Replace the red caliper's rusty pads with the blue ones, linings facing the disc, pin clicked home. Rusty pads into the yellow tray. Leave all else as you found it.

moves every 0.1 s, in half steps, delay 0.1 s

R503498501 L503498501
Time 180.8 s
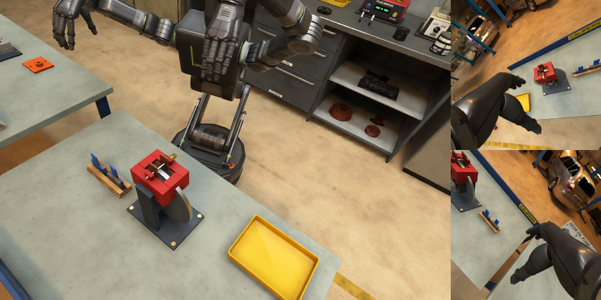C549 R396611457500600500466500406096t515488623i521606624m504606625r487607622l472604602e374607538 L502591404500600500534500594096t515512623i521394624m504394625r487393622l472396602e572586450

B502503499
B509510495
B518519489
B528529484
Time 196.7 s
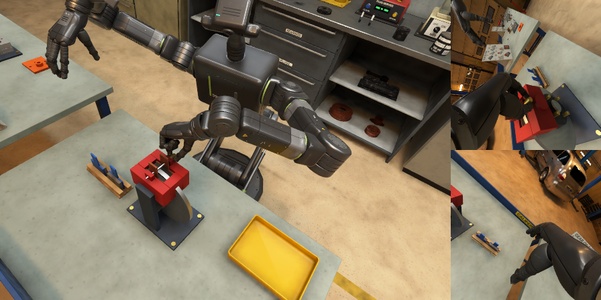C549 R407611419500600500450500413096t515488623i521606624m504606625r487607622l472604602e400607502 L478643367474594477579507439002t515465624i516442625m506456566r490460559l479460553e580625361

L511494515
L515494520m500499497r499499499l500499499
L519494525
L523494530e514492504
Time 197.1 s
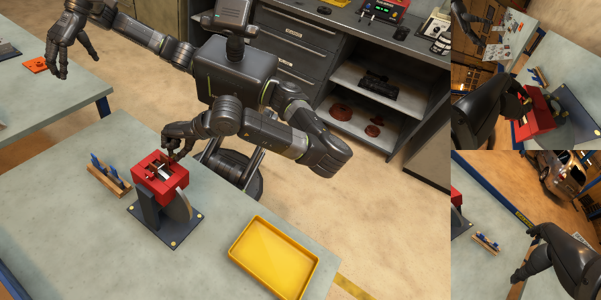C549 R407611418500600500450500413096t515488623i521606624m504606625r487607622l472604602e400607502 L479643368474594476579507439002t513465624i516442625m506455563r490459557l478459552e582625361

L523494532t507469486r500499499l500499499
L523496532
L522496533
L521496531
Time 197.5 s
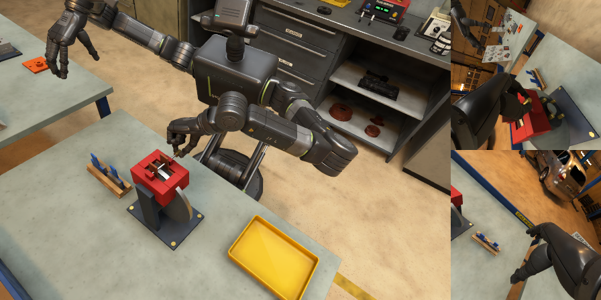C549 R407611419500600500450500413096t515488623i521606624m504606625r487607622l472604602e400607502 L482643372474593476579507439002t512465624i516442625m506455563r490458556l478458551e585624362

L521496531t509469486r500499499
L523496530
L523496530
L523498530
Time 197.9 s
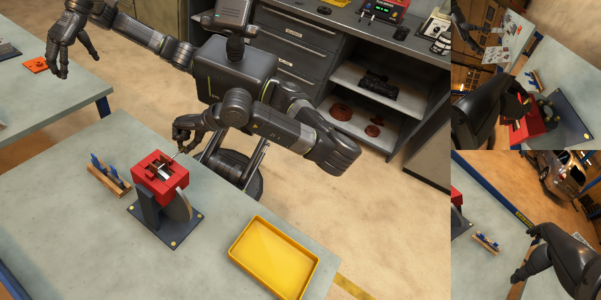C549 R407611419500600500450500413096t515488623i521606624m504606625r487607622l472604602e400607502 L485643376474594476579507439002t514465624i516442625m506455563r490457556l478458551e588625362

L518498523
L511504513
L507506508
L506506506
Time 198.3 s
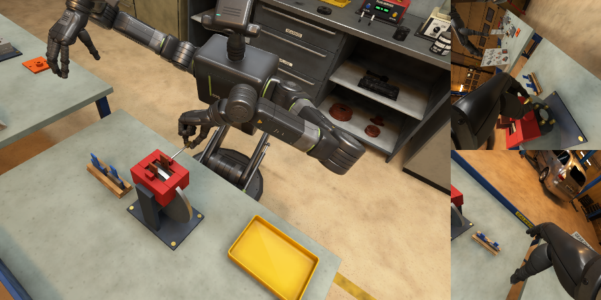C549 R407611419500600500450500413096t515488623i521606624m504606625r487607622l472604602e400607502 L488644380474594477579507439002t515465624i516442625m506455563r490457556l478458551e590625363

hold
hold
hold
hold
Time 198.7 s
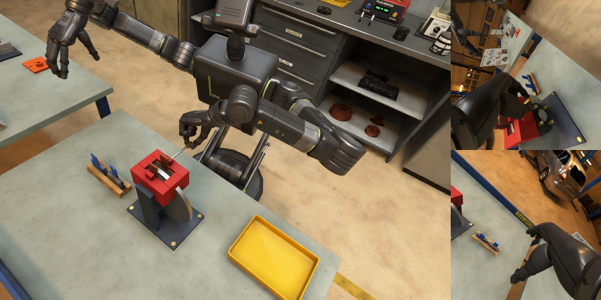C549 R407611419500600500450500413096t515488623i521606624m504606625r487607622l472604602e400607502 L488644380474594477579507439002t515465624i516442625m506455563r490457556l478458551e590625363

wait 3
L503498503t503483495i502516494
Lt501500500i500501500
L503498501t500501500i500499500
Lt500501500i500498500
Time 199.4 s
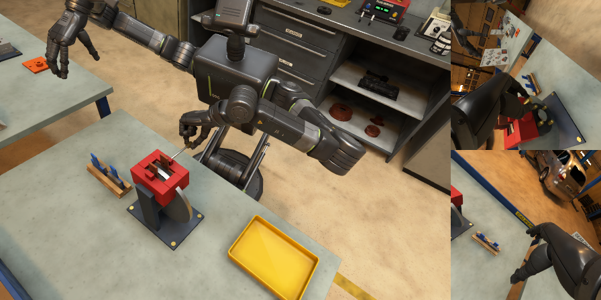C549 R407611419500600500450500413096t515488623i521606624m504606625r487607622l472604602e400607502 L488644381474594477579507439004t515467625i516441626m506455563r490457556l478458551e590625363

Lt500501499i500498499
Lt500502500i500498500
Lt500508500i499492500m500501504r500502504l501502502
Lr500501503l500501502
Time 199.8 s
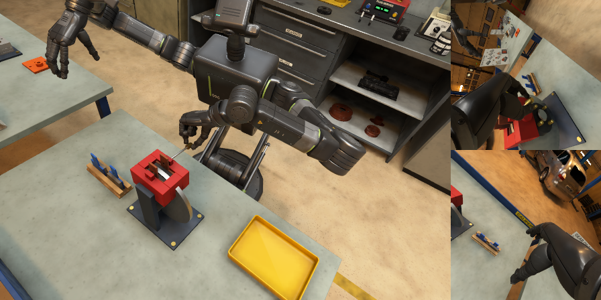C549 R407611419500600500450500413096t515488623i521606624m504606625r487607622l472604602e400607502 L488644380474594477579507439007t515469624i516438625m506455563r490457556l478458551e590625363

Lm500501508r500502507l500501504
Lt500502500m500500505r500501504l500501503
Lm500500503l501503504
Lm500500502r500500502l501502503
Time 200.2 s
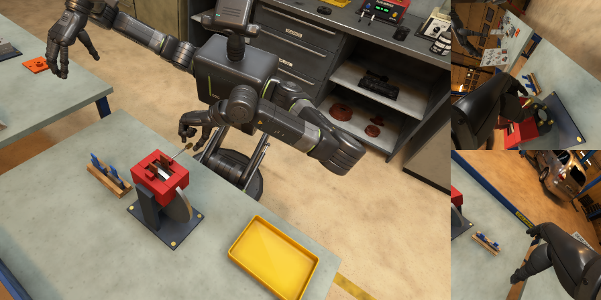C549 R407611419500600500450500413096t515488623i521606624m504606625r487607622l472604602e400607502 L488644380474594477579507439017t515475625i515431626m506456570r490459562l478460555e590625363

Lm500500502r500500502l501501504
Lm500500502r500500502
Lm500500502r500500502
Lm500500502r500500502
Lm500500502
L503496501
L506482506
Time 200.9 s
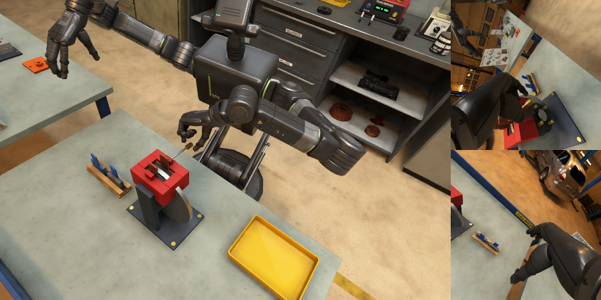C549 R407611419500600500450500413096t515488623i521606624m504606625r487607622l472604602e400607502 L488644380474594477579507439017t515476625i515431626m507457574r490460566l479461559e590625363

L511466509e504480505
L515452512
L517448513
L515452514
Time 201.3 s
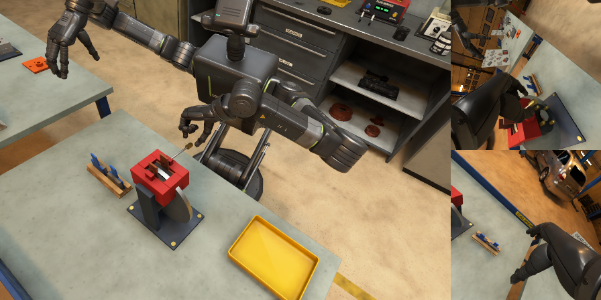C549 R407611419500600500450500413096t515488623i521606624m504606625r487607622l472604602e400607502 L490638382474594477579507439017t515476625i515431626m507457574r490460566l479461559e591621364

L512460511
L506476506
hold
L503498501
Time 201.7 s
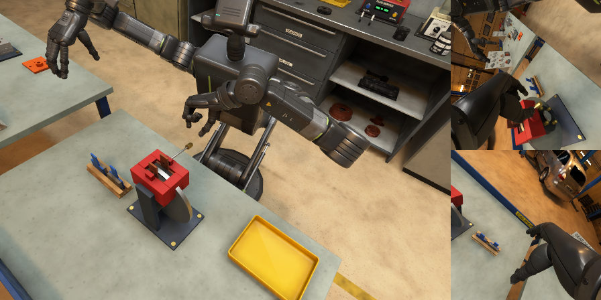C549 R407611419500600500450500413096t515488623i521606624m504606625r487607622l472604602e400607502 L492631384474594477579507439017t515476625i515431626m507457574r490460566l479461559e591619364

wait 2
Lt500501500i500498500m500500501
Lt500508502i501489502m499499512
Lt500521501i501477501m498489532
Lt500531499i505470499m497463547
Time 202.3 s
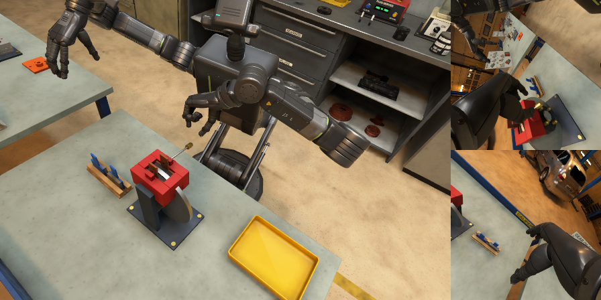C549 R407611419500600500450500413096t515488623i521606624m504606625r487607622l472604602e400607502 L492631384474594477579507439024t515480626i515424627m506457581r490460566l479461559e591619364

Lt500529497i507475497m500446538
Li507485497m501454520
Lm502470503
Lm501485500
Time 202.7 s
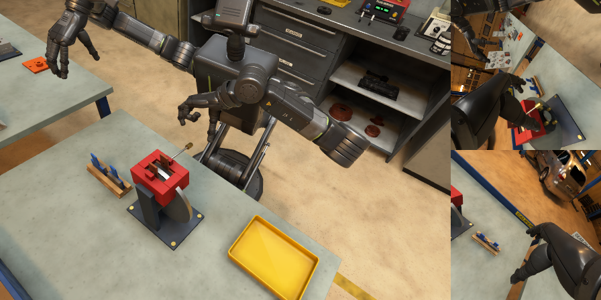C549 R407611419500600500450500413096t515488623i521606624m504606625r487607622l472604602e400607502 L492631384474594477579507439096t515511623i523395624m505405626r490460566l479461559e591619364

hold
L500496500500496500500t500495501i500509501m501509500
L496494495502488499500t500489501i500515501
L492494490504480501500t500487501i500515501m500512500
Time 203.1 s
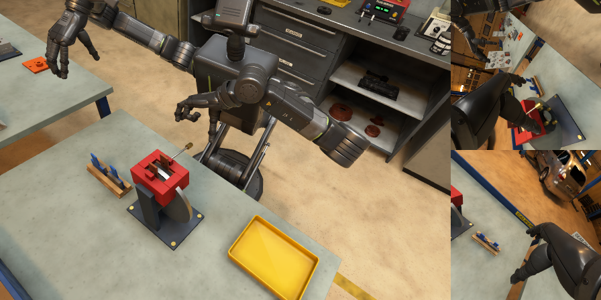C549 R407611419500600500450500413096t515488623i521606624m504606625r487607622l472604602e400607502 L492631383474594476580507440095t515510624i523400625m506400625r490460566l479461559e591618365

L489492487508472499500t500487500i500512500m500510500
L486492484508466499500t500488500i500512500m500512500e500478506
L484490482508462499500t500487500i500512500m500512500
L483490480509462501500t500487500i500512500m500512500
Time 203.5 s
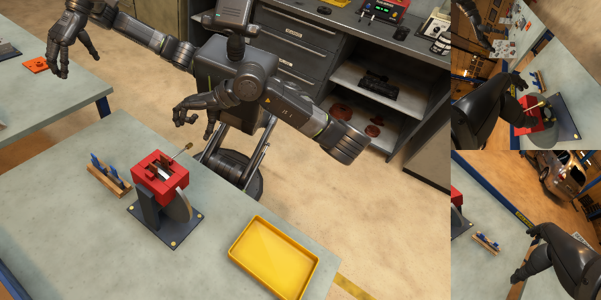C549 R407611419500600500450500413096t515488623i521606624m504606625r487607622l472604602e400607502 L489630380480595477590509458063t515493624i523417625m506415625r490460566l479461559e590614366

L485490480511462501500t500489500i500512500m500512500
L485490480510462499500t500490500i500512500m500512500
L485488480508462499500t500491500i500512500m500512500
L483490480508462499500t500490500i500505500m500511500
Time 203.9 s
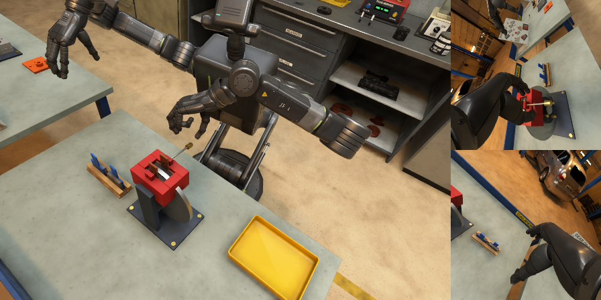C549 R407611419500600500450500413096t515488623i521606624m504606625r487607622l472604602e400607502 L486628376486597479598510483035t515480624i523432625m506429625r490460566l479461559e587611366

L485490480509462501500t500490500i500505500m500505500
L485490482510462499500t500499499m500502499e482470510
L485490480508460499500t501489497i499509498m500506497r500500498l500499499
L485490480508462499500t500497500i500501500m500502500r500500501l500499500
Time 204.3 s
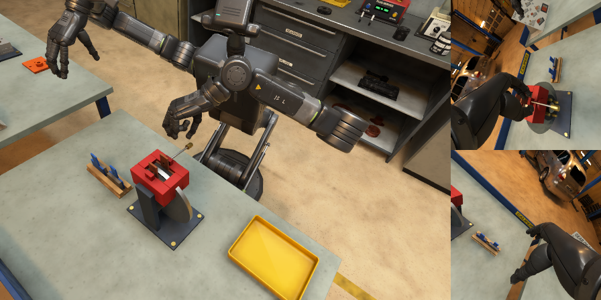C549 R407611419500600500450500413096t515488623i521606624m504606625r487607622l472604602e400607502 L483627372492598483599510510020t515472624i523438626m506437625r490460566l479461559e583605368

L485490480509462501500t501491498i500504499m500504499r500500499l500500499
L485490480509462501500t500504502i501497501m500498502r500500501l500500501
L485490480508462499500t500499500i501500500m500501500
L485490480510462499500t499503502i500497501m500498501
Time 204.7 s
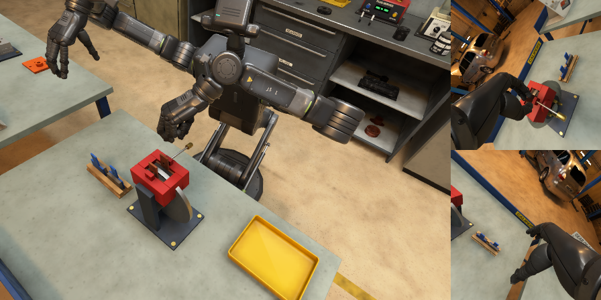C549 R407611419500600500450500413096t515488623i521606624m504606625r487607622l472604602e400607502 L479625368496599487593509536011t515466623i524441625m506440625r490460565l479461559e578601370

L487490479510462499500
L487490479508460499500
L487490479508462499500e467474515
L485492480509462501500
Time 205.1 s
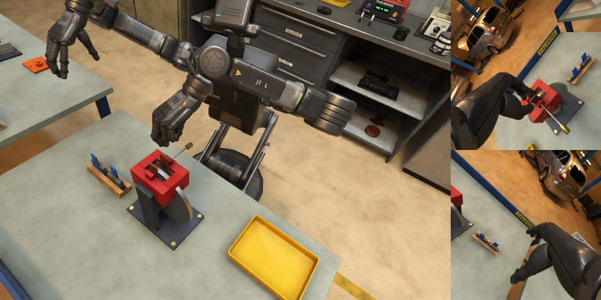C549 R407611419500600500450500413096t515488623i521606624m504606625r487607622l472604602e400607502 L476624364499600493580505560015t515468625i523439626m506439625r490460566l479461560e571597372

L487498481509464501500
L491514484506470500500
L494532487504480499500
L498538494502488499500
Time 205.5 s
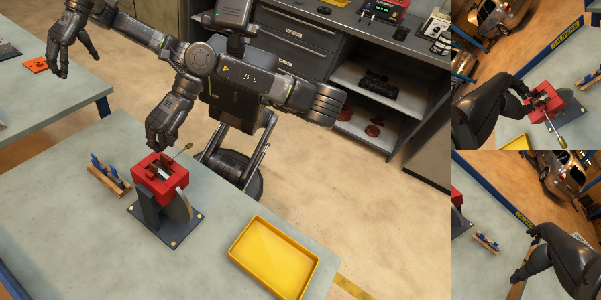C549 R407611419500600500450500413096t515488623i521606624m504606625r487607622l472604602e400607502 L473625360500600499564501577015t515468625i523439626m506438625r490460566l479461560e566595373

L502532499
L503520501
L503510501
L503504501
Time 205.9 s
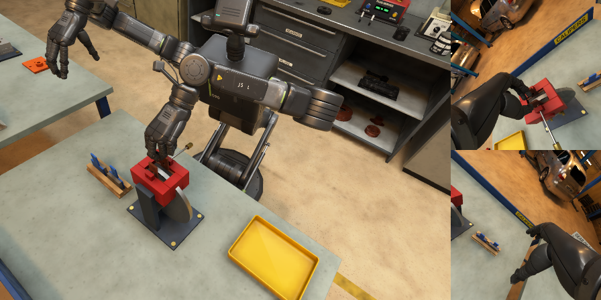C549 R407611419500600500450500413096t515488623i521606624m504606625r487607622l472604602e400607502 L473631360500600499561500579015t515468625i523439626m506438625r490460566l479461560e566597372

hold
hold
hold
L504512501
L505524503
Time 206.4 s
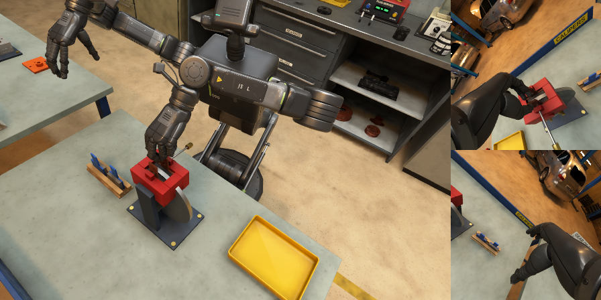C549 R407611419500600500450500413096t515488623i521606624m504606625r487607622l472604602e400607502 L473632360500600499561500579015t515468625i523439626m506438625r490460566l479461560e566597371

L505532503e505506496
L505524503e505506496
L504514501e504502499
Le501504497
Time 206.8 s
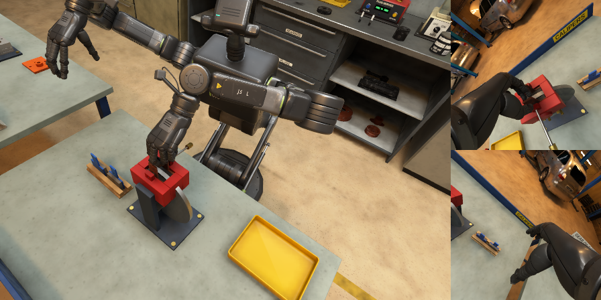C549 R407611419500600500450500413096t515488623i521606624m504606625r487607622l472604602e400607502 L473638360500600499561500579015t515468625i523439626m506439625r490460566l479461560e567599371

hold
hold
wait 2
Lt500495500i500504500m500502501
Lt500493499i500506499m500504500
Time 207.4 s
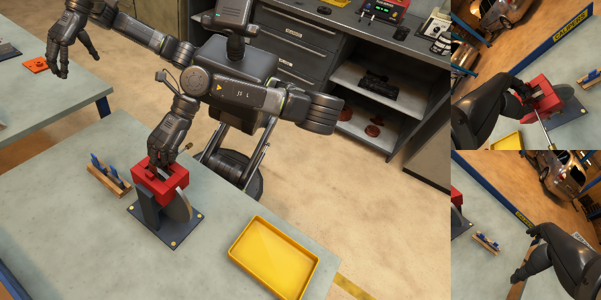C549 R407611419500600500450500413096t515488623i521606624m504606625r487607622l472604602e400607502 L473638360500600499561500579013t515467625i523439626m506439625r490460566l479461560e567599371

Lt500493499i500506499m500505500
Lt500494500i500506500m500506500
Lt500496500i500503500m500505500
Lt501492497i499504498m500504498
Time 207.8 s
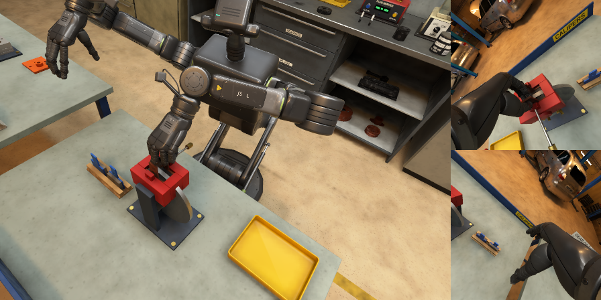C549 R407611419500600500450500413096t515488623i521606624m504606625r487607622l472604602e400607502 L473638360500600499561500579002t515462625i524445626m507445626r490460566l479461560e567599371

Lt504471485i497513493m499513492r500500498l500500498
Lt508455470i495522488m498521485r500500497
Lt509453465i495525486m497524483l501500497
Lt508453466i494526486m497525484r500500497
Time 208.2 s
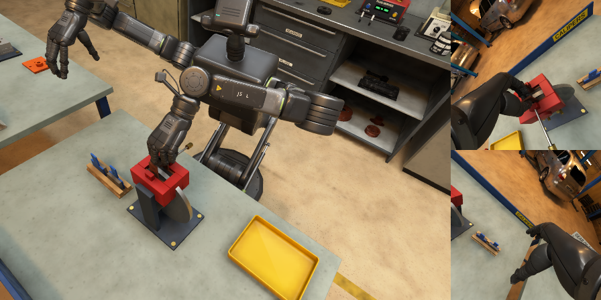C549 R407611419500600500450500413096t515488623i521606624m504606625r487607622l472604602e400607502 L473638360500600499561500579000t515459623i523445625m506445625r490460563l479461558e567599371

Lr500500497l501499498
Ll501500498
Lr500500497l500500498
hold
L503496501r500500497l500500498
